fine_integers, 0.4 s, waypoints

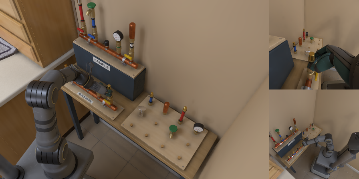R 465 -44 168, 56 -24 -79, -42 -91 -3, 10, tips 13 27 104, 18 49 105, 4 49 105. Base. Camera -172 -410 1105, 58 21 -78, 38 -92 4
46487,-4413,16755,27981,-6342,9674,975,1316,2676,10426,1844,4901,10521,403,4921,10530,0,0,0

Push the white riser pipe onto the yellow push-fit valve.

46505,-4382,15884,27988,-6344,9673,0,1549,3982,10021,1734,3957,10148,413,4694,10459,1,-4,3
